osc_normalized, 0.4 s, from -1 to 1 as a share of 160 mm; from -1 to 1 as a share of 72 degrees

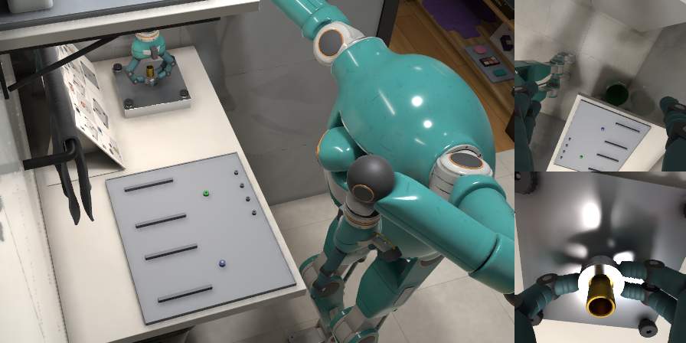R 394 -585 47, 0 0 -100, -100 -8 0, 34, tips 0 -26 129, 12 25 130, -12 25 130. L 339 320 320, -1 0 -100, 96 26 -1, 126, tips 0 75 145, 12 -74 147, -12 -74 147. Base. Camera 849 885 1350, -33 -59 -74, -90 42 6

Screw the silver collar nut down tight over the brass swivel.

[-0.003, -0.007, 0.000, -0.008, 0.001, -0.296, 0.70, 0.000, 0.000, 0.000, 0.000, 0.000, 0.000, 0.000, -0.008, -0.004, 0.000, 0.000, 0.000, 0.000, 0.000, 0.000, -1.00, 0.000, 0.000, 0.000, 0.000, 0.000, 0.000, 0.000, 0.000, 0.000, 0.000, 0.000, 0.000]
